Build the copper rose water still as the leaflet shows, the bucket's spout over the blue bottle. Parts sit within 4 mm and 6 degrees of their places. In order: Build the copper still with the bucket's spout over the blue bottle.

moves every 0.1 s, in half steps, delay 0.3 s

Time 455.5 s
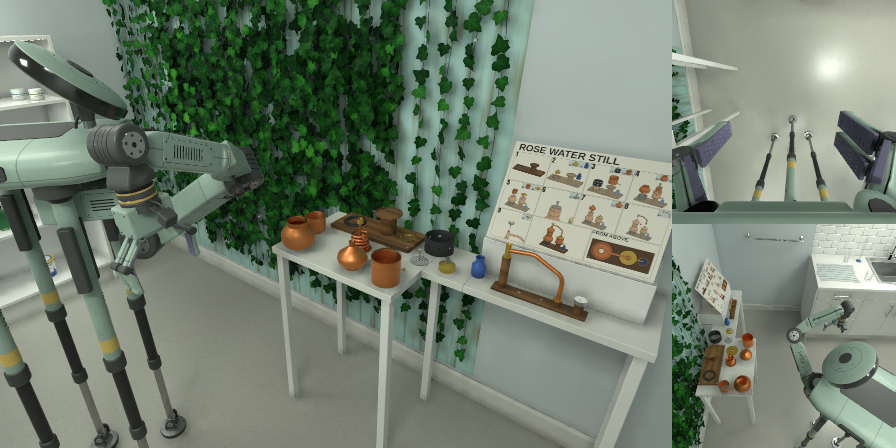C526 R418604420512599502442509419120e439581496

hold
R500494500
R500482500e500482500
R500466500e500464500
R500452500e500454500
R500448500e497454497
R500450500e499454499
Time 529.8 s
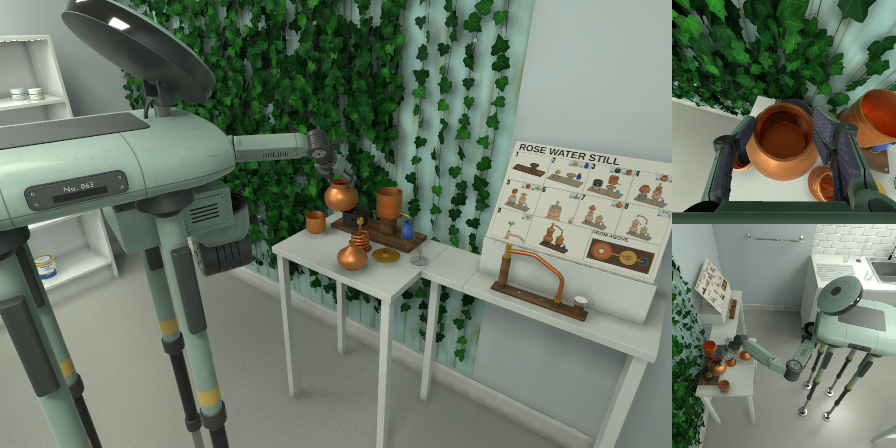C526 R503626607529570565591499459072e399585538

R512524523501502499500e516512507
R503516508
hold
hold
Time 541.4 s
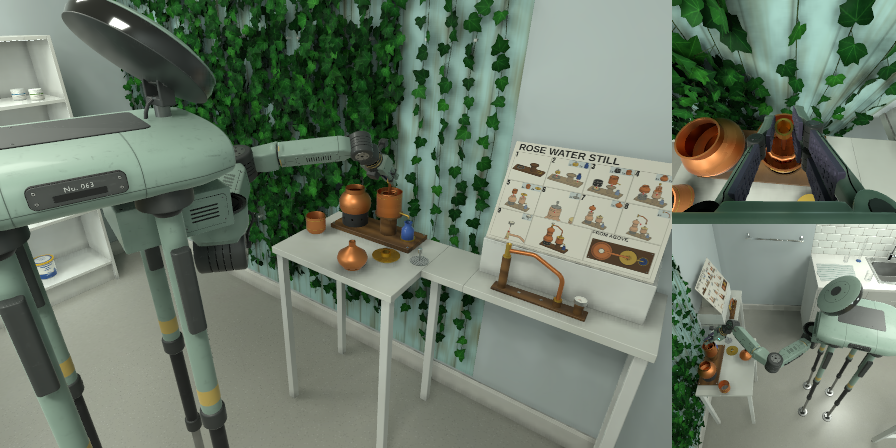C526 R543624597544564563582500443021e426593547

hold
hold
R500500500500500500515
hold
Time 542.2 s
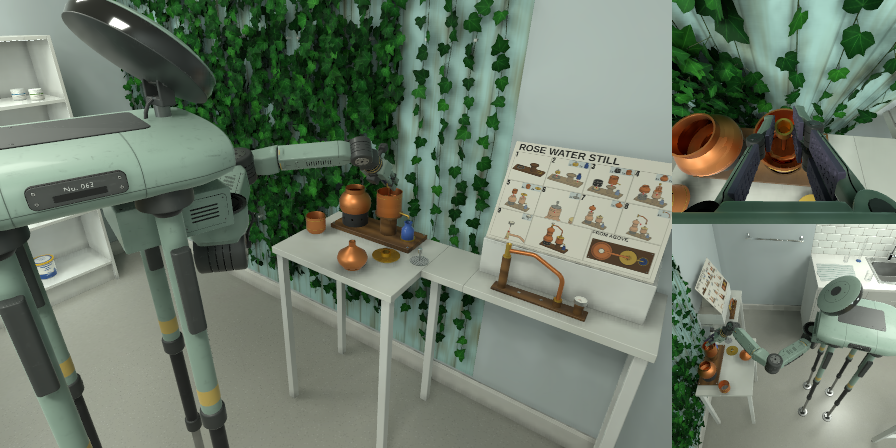C526 R543627597544564563582500443025e426595547

R500498500
R496488493
R490474487
R481466482
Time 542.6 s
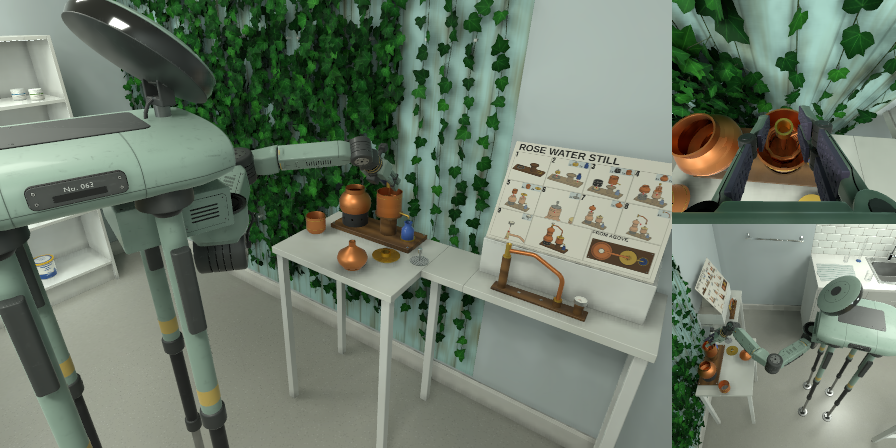C526 R543627597544564563582500443036e426595547

R470466482
R448482488500496500500
R425502496500494500540
R408522505500494500540e415504484
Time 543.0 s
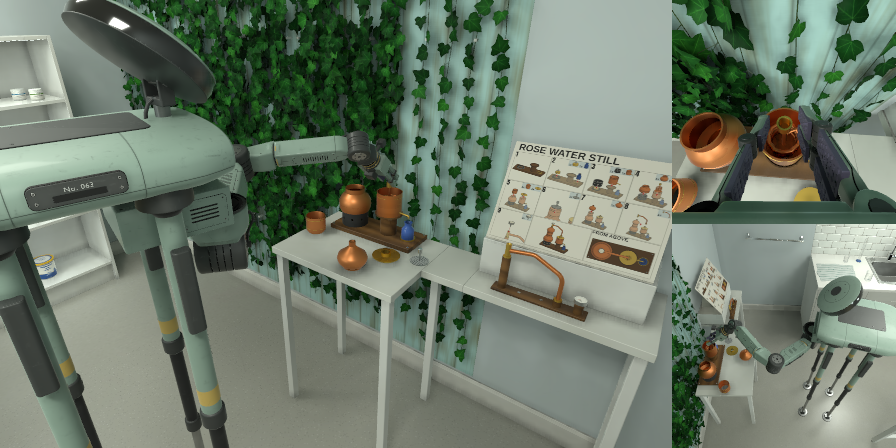C526 R540621594544564563582500443036e424593547

R403534511500494500540
R400544514500492500540
R400550516499492501533
R403552519499492501500
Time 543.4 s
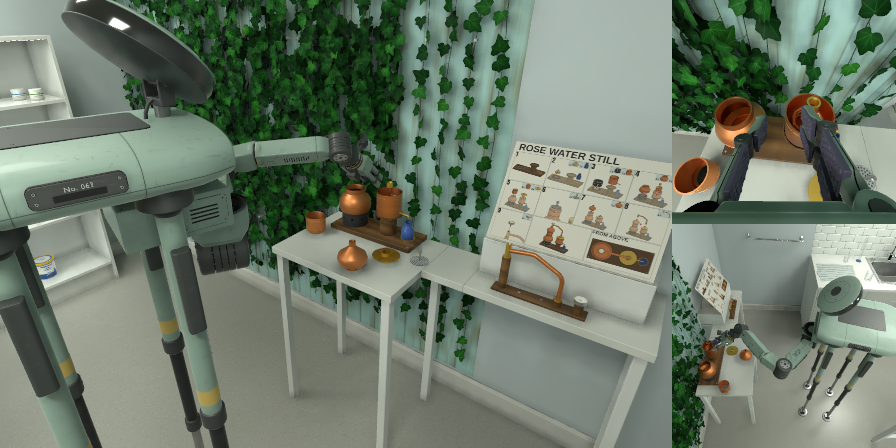C526 R523622593542563565584500446047e410592544

R404554521500490500500
R408556519500490500500
R408560522500490500500
R413562526500492500500e443534464
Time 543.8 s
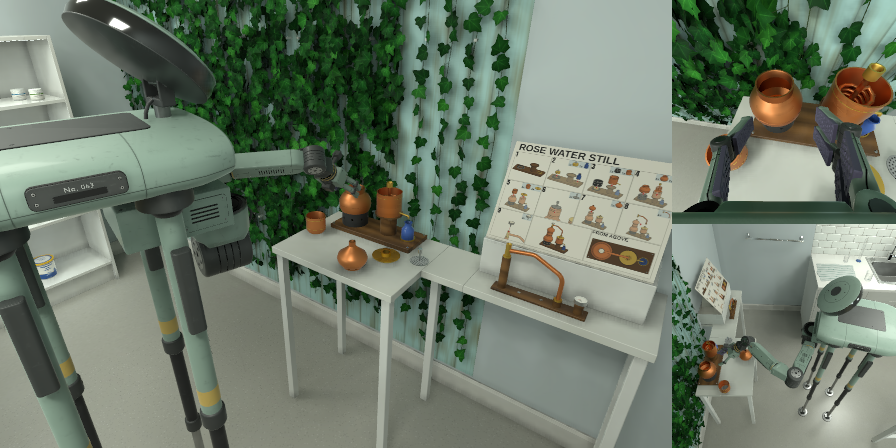C526 R502633596538563567587500451081e392598538

R417566528500492500500
R434566530501494501500
R448566530500496500500
R475552526500496500500
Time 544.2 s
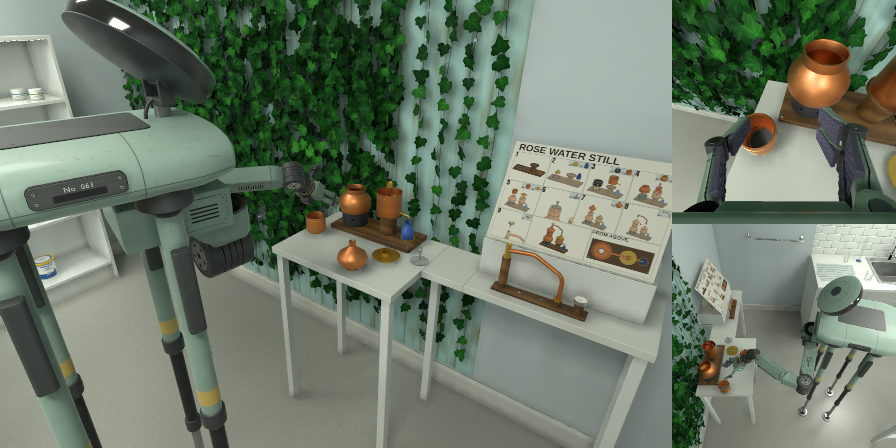C526 R483646601534563570590500457083e377606530

R493536518
R504518510
hold
R500500500
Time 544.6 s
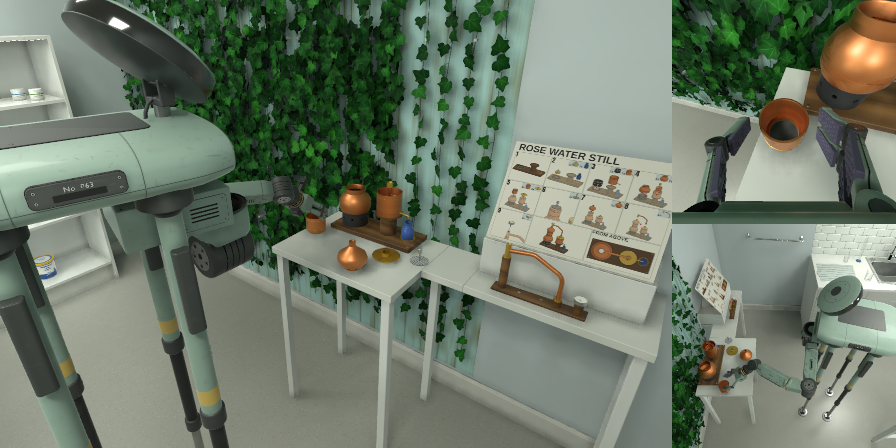C526 R474658606532563571591500459083e372615525

hold
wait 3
R504512507
R509524514e513508510
R510534518
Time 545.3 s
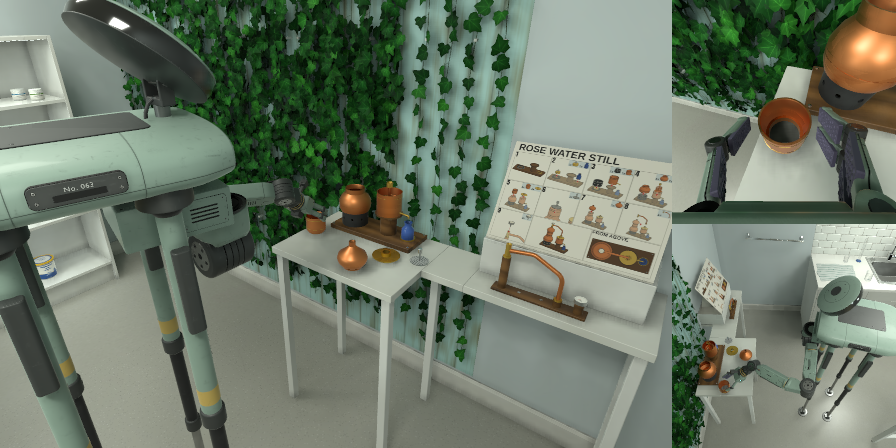C526 R474660607532563571592500460083e372616526

R509534520
R507530515499502501500
R506522514
R503512508500500500500
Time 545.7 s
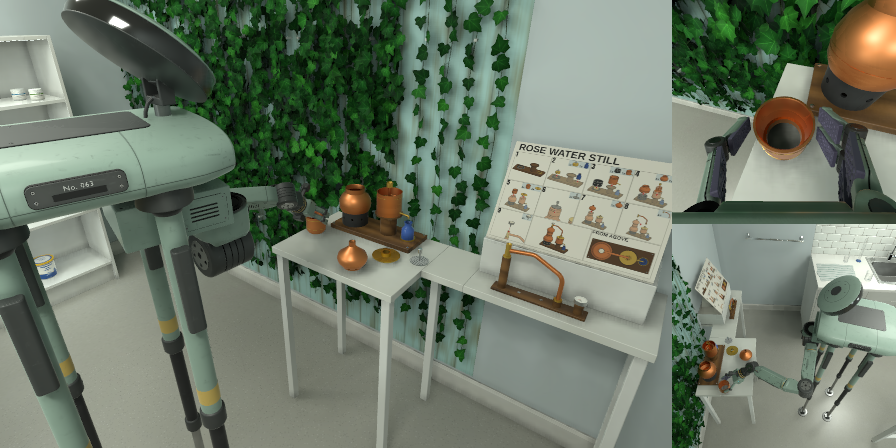C526 R476665610531563571592500460083e374618528

hold
hold
hold
R499500499500500500481
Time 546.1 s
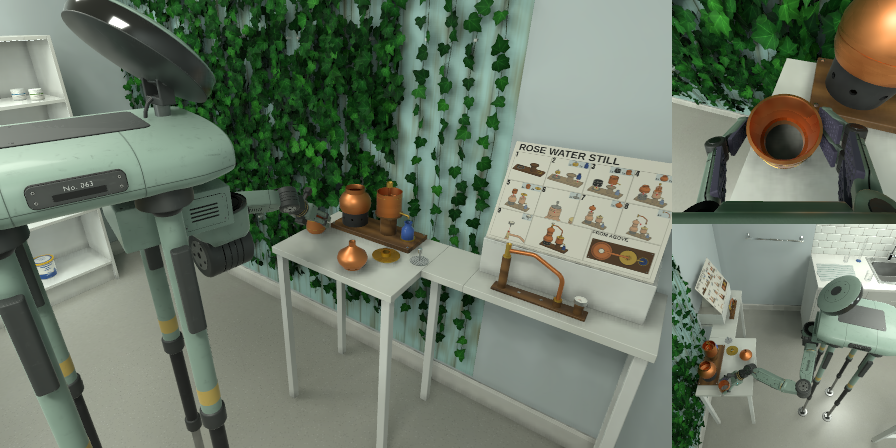C526 R477669613532563571591500459084e377621529

hold
R500500500
hold
hold
hold
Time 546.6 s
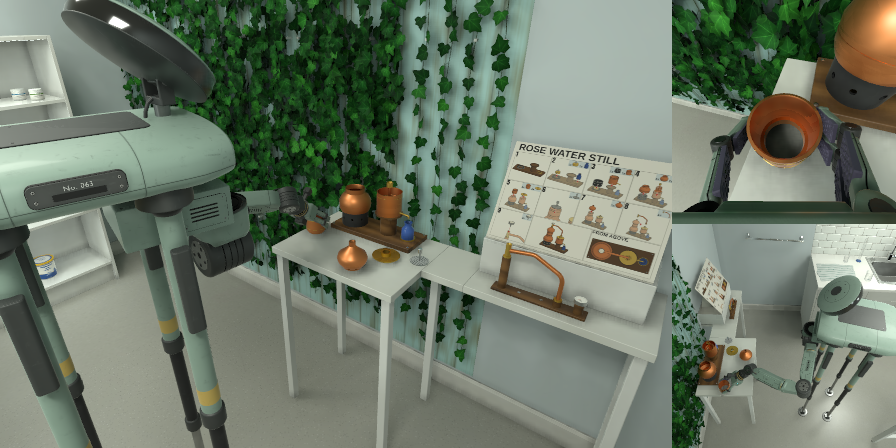C526 R477669612532563571591500459073e376621529

R500496500
R500488500
R500482500
R500480500
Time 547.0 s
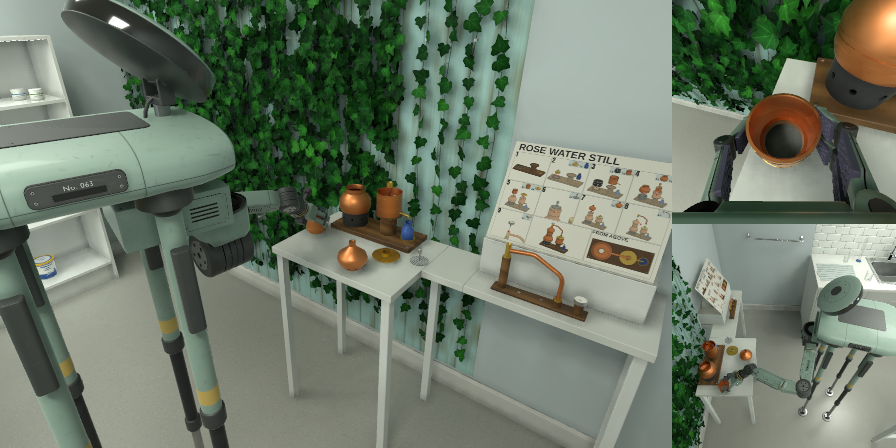C526 R477669612532563571591500459072e377621529

R500484500
hold
hold
hold
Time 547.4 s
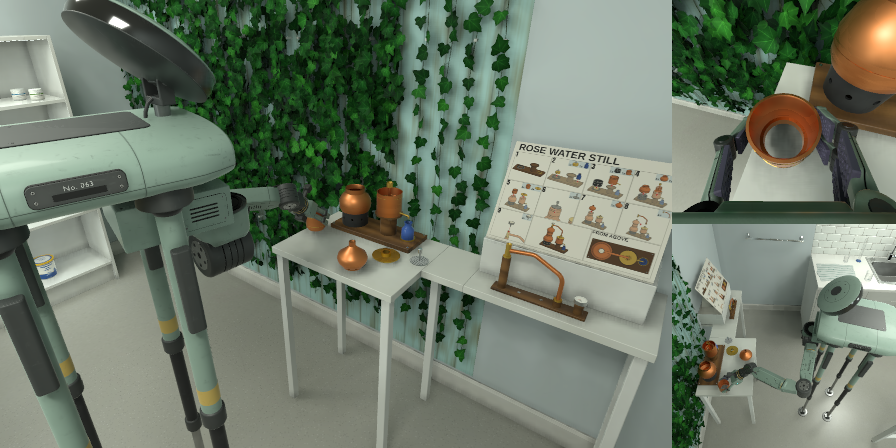C526 R477666612532563571591500459072e376619529

R500484500
R501464501
R504438501e501454504
R510420501
R521404504500502500500
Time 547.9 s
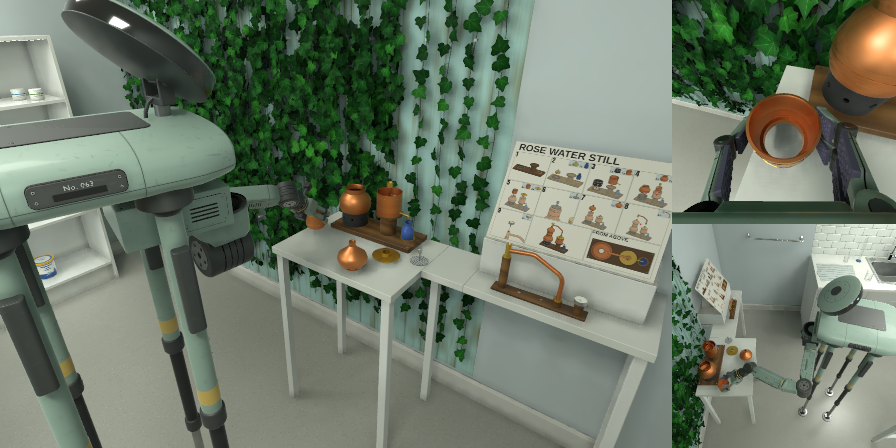C526 R477663612532563571591500459072e376618529

R533396507
R545400511500502500500e541436521
R558406512500504500500e550440524
R569416515
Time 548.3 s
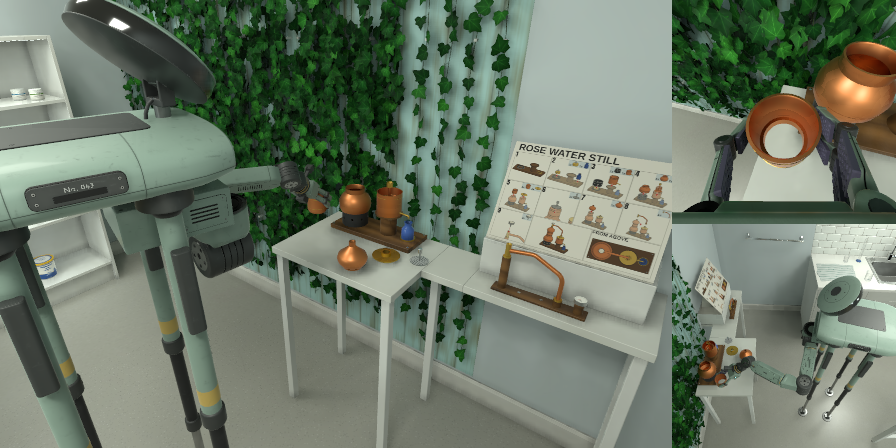C526 R480645613532563570591500458072e378608530

R579426516
R589442518503502500500
R592460520
R579488516501502499500
